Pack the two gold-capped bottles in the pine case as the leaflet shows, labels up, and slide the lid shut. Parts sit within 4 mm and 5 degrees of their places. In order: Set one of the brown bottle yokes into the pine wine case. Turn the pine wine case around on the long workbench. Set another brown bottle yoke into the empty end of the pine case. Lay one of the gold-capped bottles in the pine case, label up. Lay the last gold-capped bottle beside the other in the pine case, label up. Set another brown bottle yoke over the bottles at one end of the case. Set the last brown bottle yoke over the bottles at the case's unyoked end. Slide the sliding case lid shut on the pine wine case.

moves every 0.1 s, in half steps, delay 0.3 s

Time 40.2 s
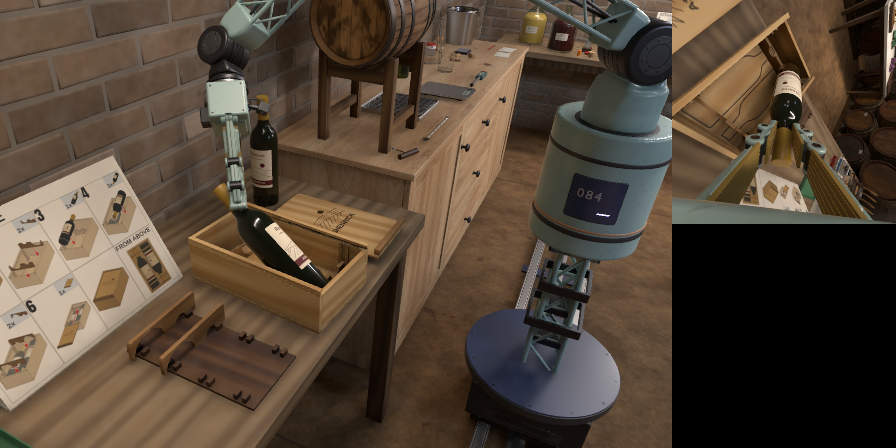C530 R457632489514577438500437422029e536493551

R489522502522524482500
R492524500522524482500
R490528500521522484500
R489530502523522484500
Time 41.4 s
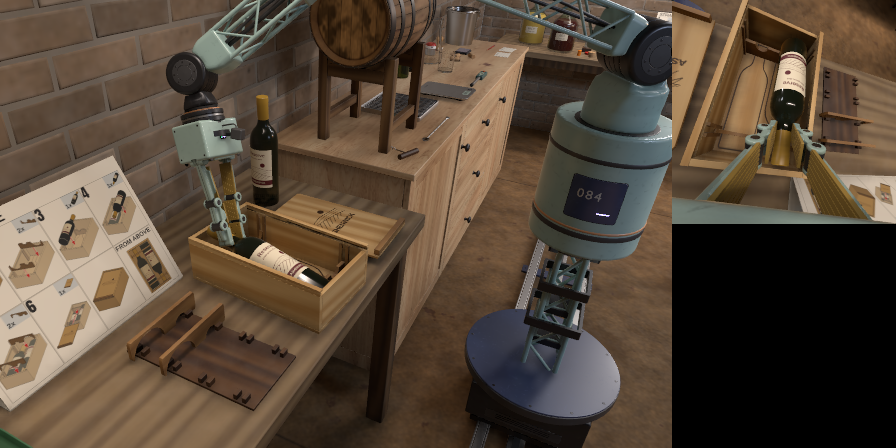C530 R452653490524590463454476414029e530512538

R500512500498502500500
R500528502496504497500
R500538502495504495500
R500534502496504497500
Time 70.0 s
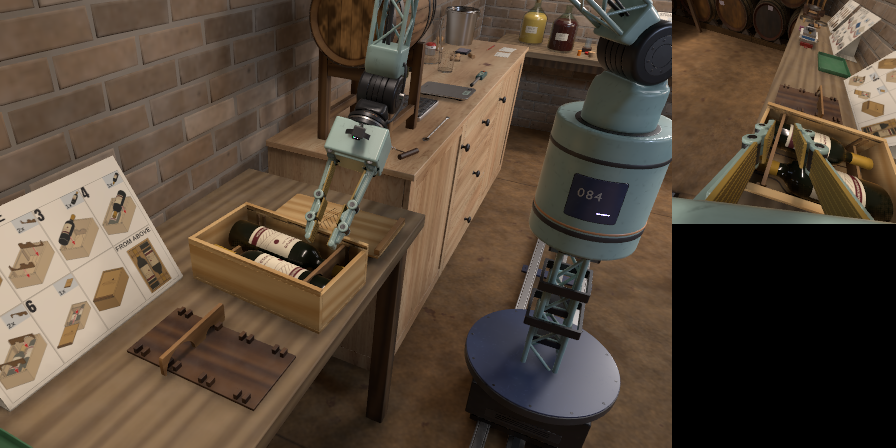C530 R500638473470566431405485528037e554467536

R453486467501442539500
R455488467501442539500
R455490467503442539500
R455494467505444538500
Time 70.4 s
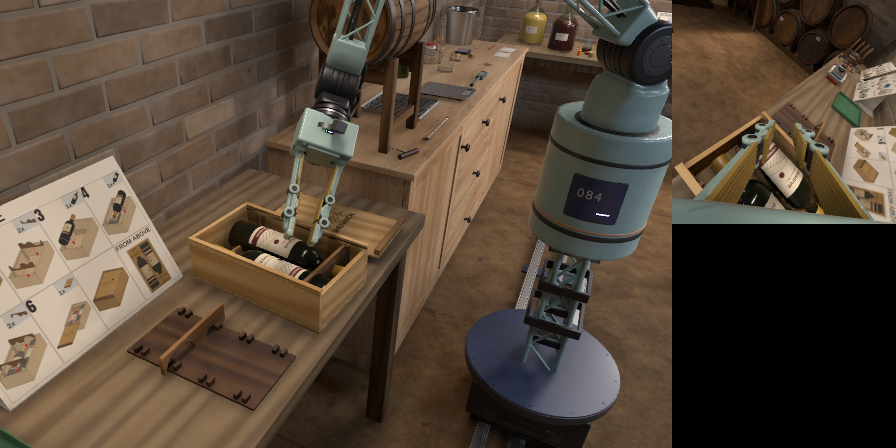C530 R490633466486562423409461485037e549473539

R457496468505446538500
R457500469507446538500
R459502470509446538500
R459504468511446537500
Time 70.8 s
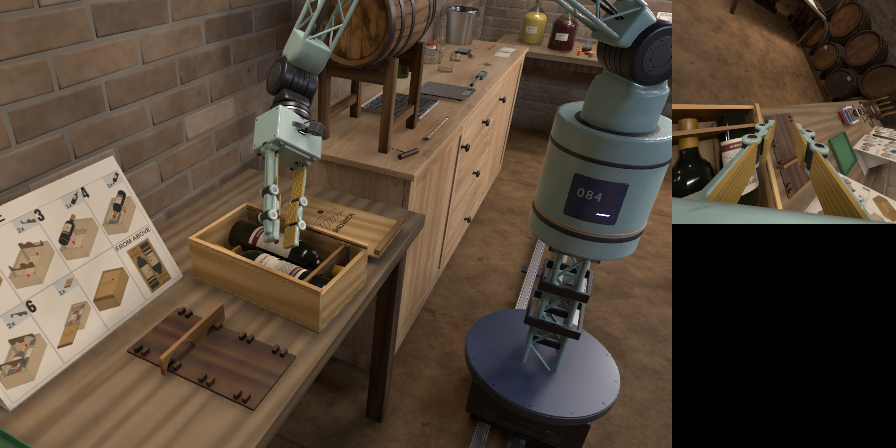C530 R480631459504564423438441448037e544481537

R457508468513448537500
R457510469515448537500
R459510470515446537500
R457514468520446536500
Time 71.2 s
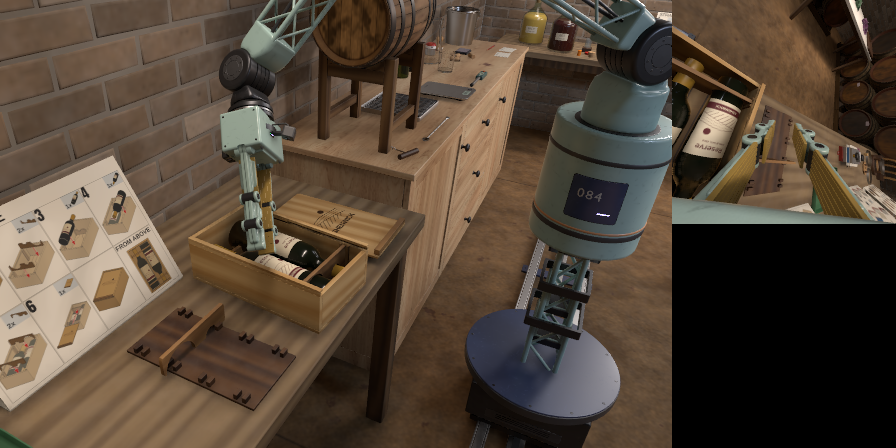C530 R471632453517573434483436425037e541490529

R457518468522448535500
R459520468522448535500
R457524468524448535500
R456528465526448533500
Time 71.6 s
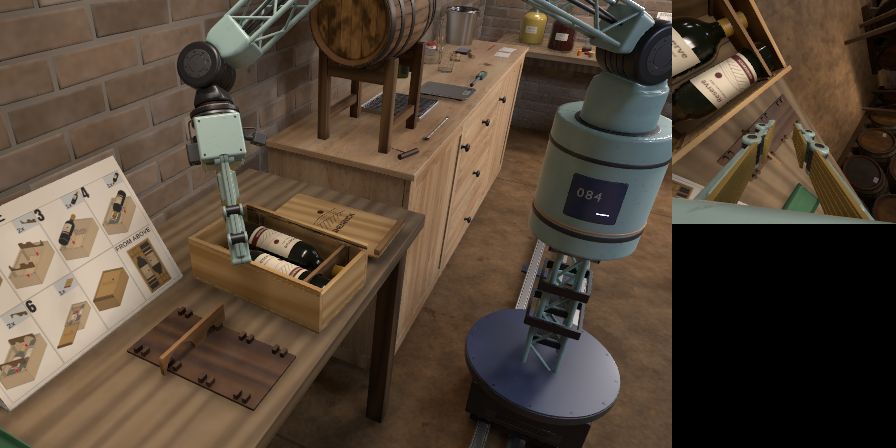C530 R462635446521586453531448420037e540500517

R456530465530448534500
R455534467533450533500
R459534468531454530500
R466528473526464525500
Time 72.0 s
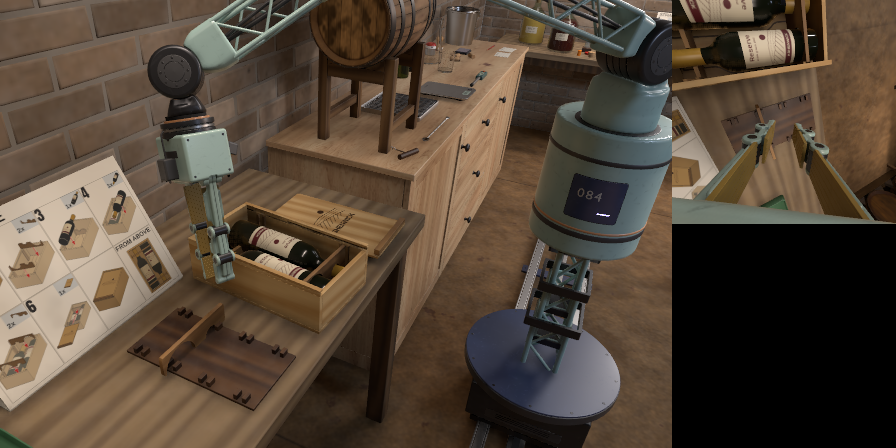C530 R452640440514596478571474434037e540513502

R477522481519476518500
R488510490510488512500
hold
hold
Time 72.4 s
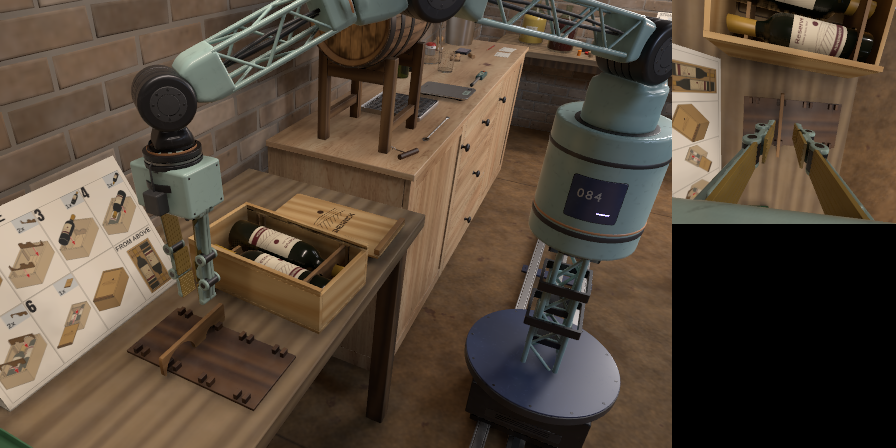C530 R445646435502600499589497454037e542525489

hold
hold
R502502500
hold
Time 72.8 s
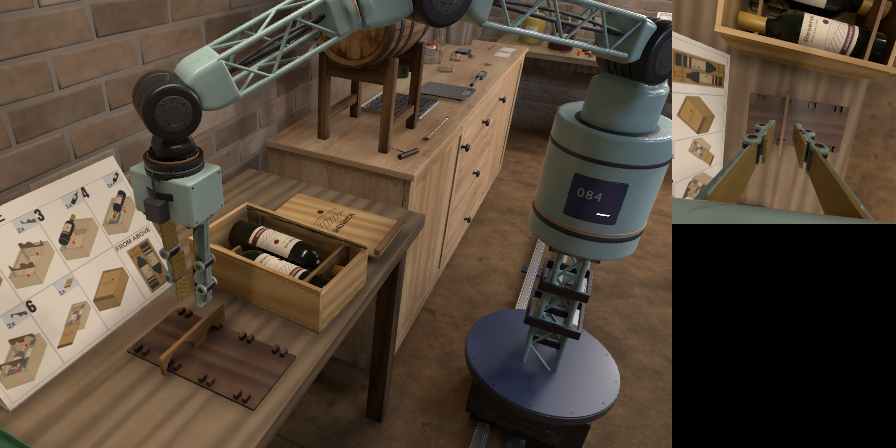C530 R445646435500600500590500456037e543524488

hold
hold
R500518500
R500538500
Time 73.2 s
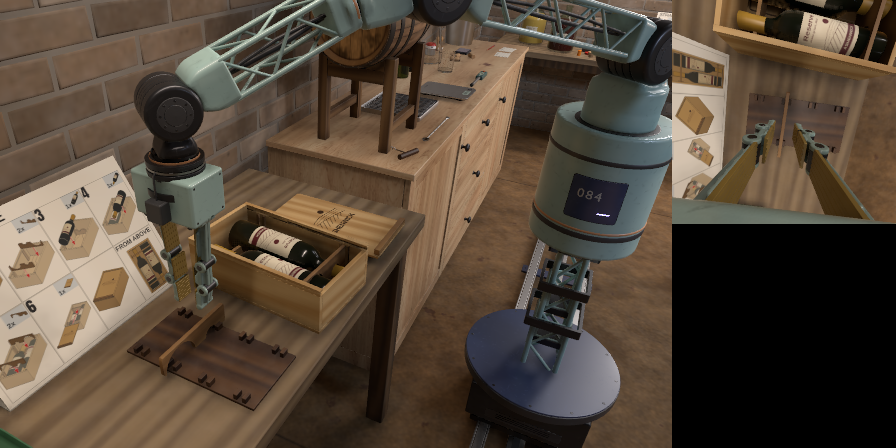C530 R445647435500600500590500456037e543524488

R500562500
R500570500
R500564500
R500550500
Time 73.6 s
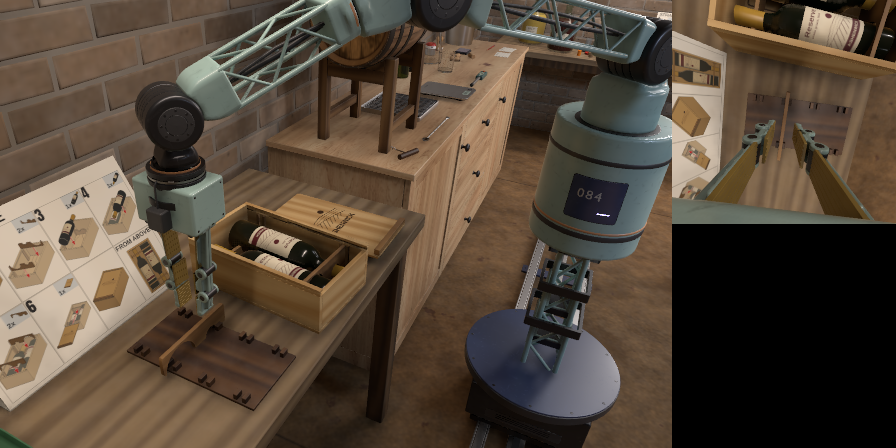C530 R445654435500600500590500456037e542529487

R498536500
R500532500
R500520500
R500506500
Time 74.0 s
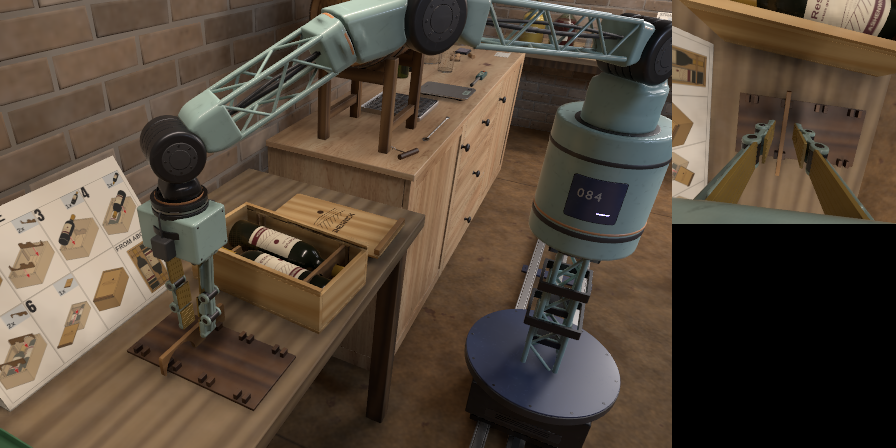C530 R445665435500600500590500456037e541537487

hold
R500500500500500500464
hold
hold
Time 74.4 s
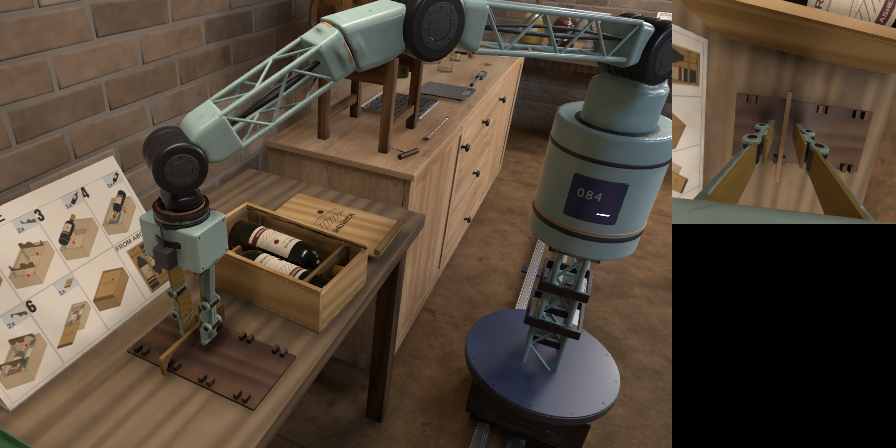C530 R445668435500600500590500456037e541538487

hold
hold
hold
hold
hold
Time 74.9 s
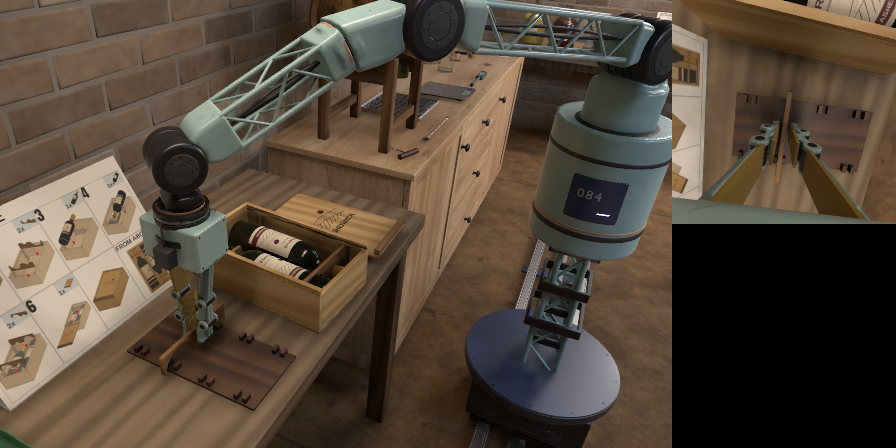C530 R445668435500600500590500456008e541538486

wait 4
R498498500
hold
hold
hold
R500474500
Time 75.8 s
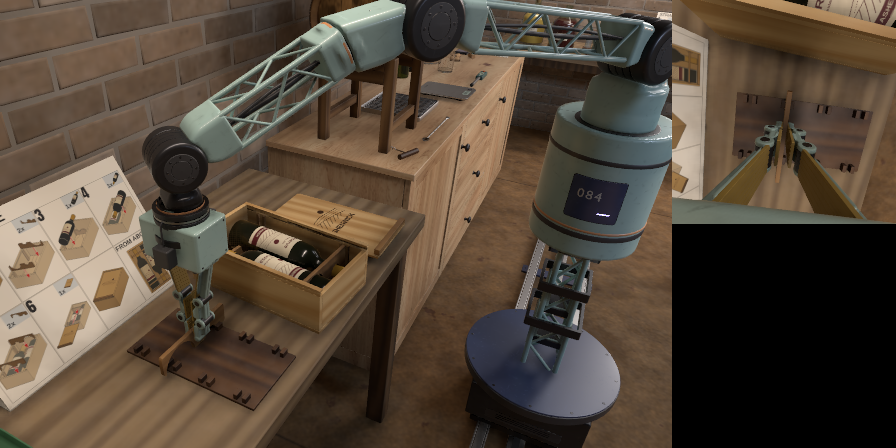C530 R445668435500600500590500456007e541538487

R500444500
R502410502500502500500
R503404505500506498500
R504410513501518496500
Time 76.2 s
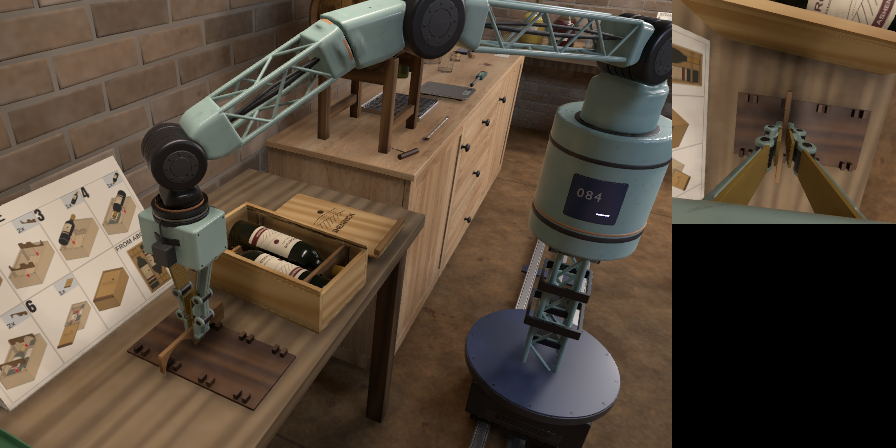C530 R444662434499600500590500455007e542534487

R502428523503532496500
R502448533503546496500
R505458540500556498500
R506466546500564498500
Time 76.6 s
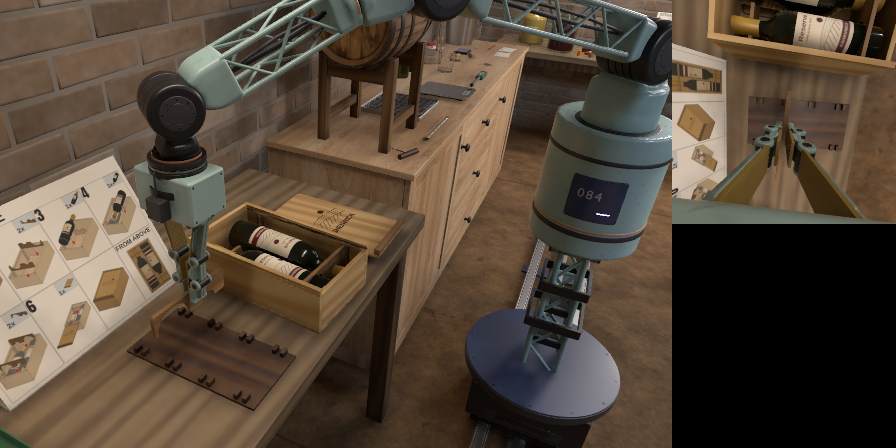C530 R445643437499600500583500444007e544520490

R507474550500570498500
R504482552502572498500
R507486550502572498500
R505490550502572498500
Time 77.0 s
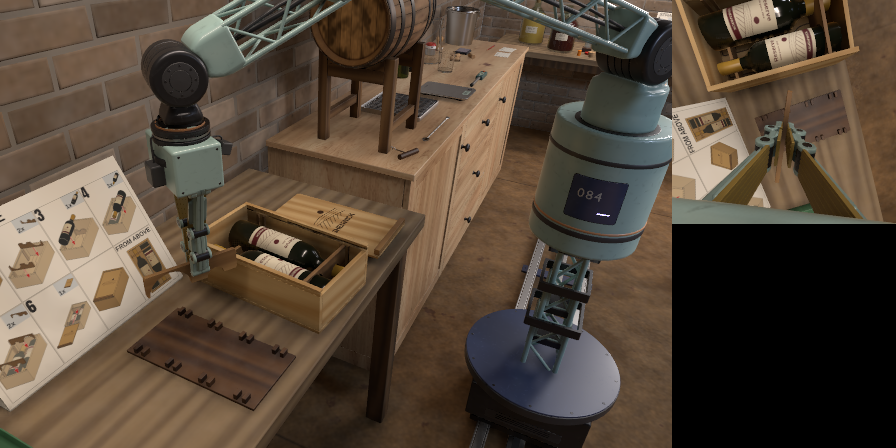C530 R446636447500600499548500412007e545508495

R504492552502574498500
R506494552500574498500
R507496550500572500500
R505496550502572500500
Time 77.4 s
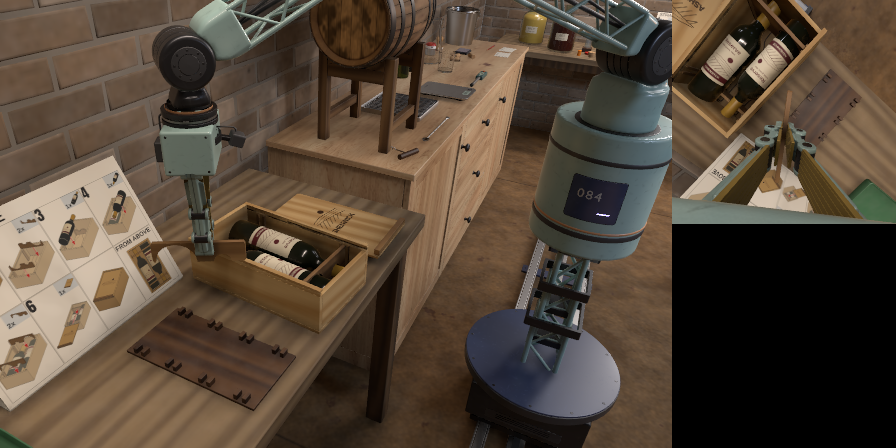C530 R447634458500600500495500400007e545500502

R505498550502572498500
R505502550502572498500
R506502552500572500500
R504502552500574500500
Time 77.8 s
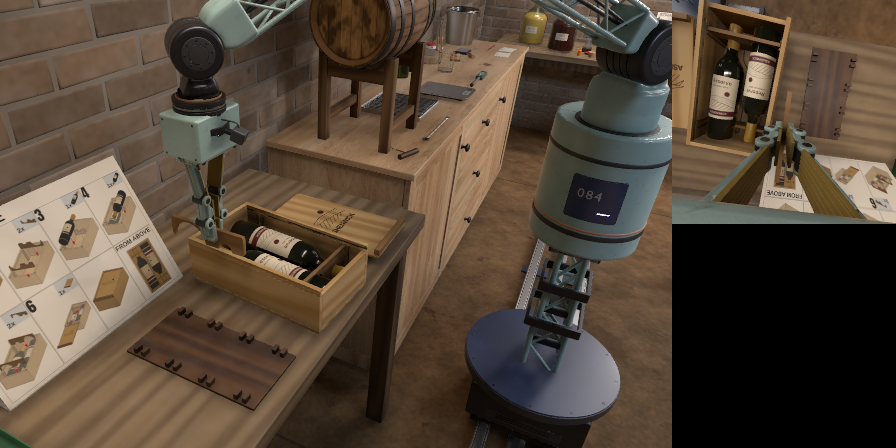C530 R449633470500600500438500421007e546494508

R506506552500574500500
R505508550502572498500
R507508550502572498500
R505510550502574500500
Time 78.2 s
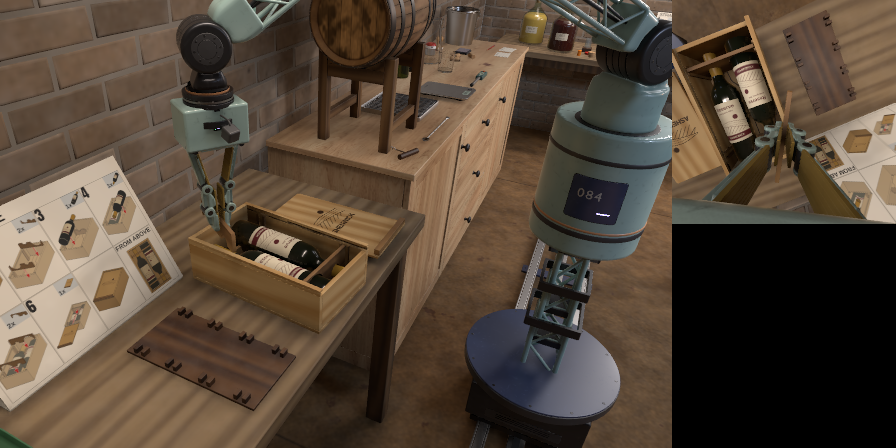C530 R450634479500600499409499459007e546489514

R507514550500572500500
R505514548500570500500
R504514545500566498500
R504510533502550498500
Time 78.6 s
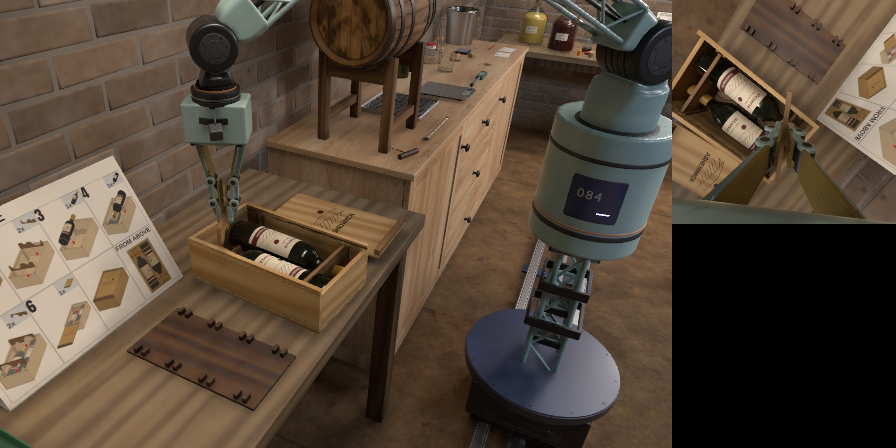C530 R451636490499600500401499513007e545486520

R502508523502532500500
R500504512502516500500
hold
hold
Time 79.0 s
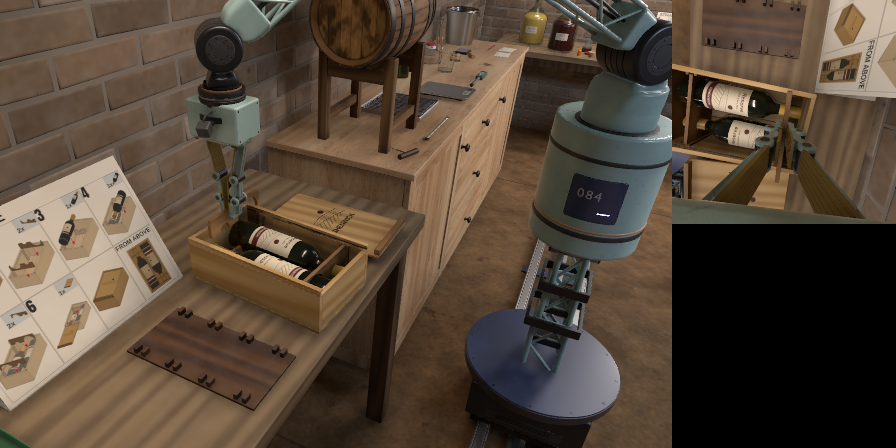C530 R452639498500600500413500549007e544486524

hold
R500510498
R500522500
R500530500
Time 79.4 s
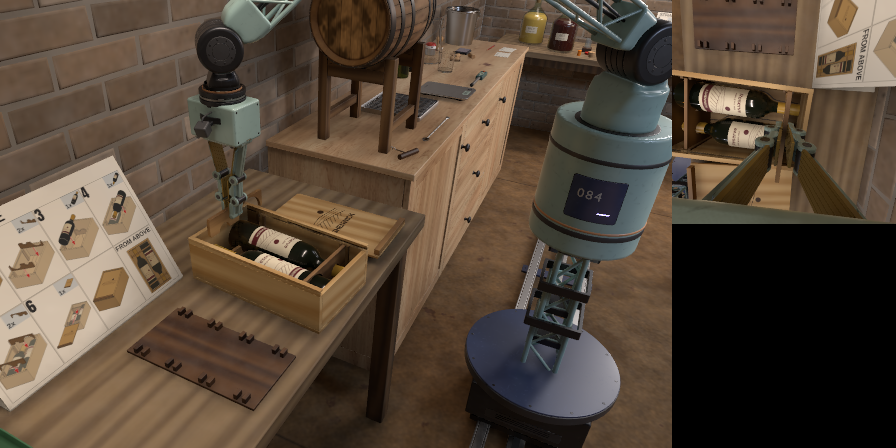C530 R452639498500600500414500551007e544486524

R500530500
R500530500
R500532500500500502500
R500538500
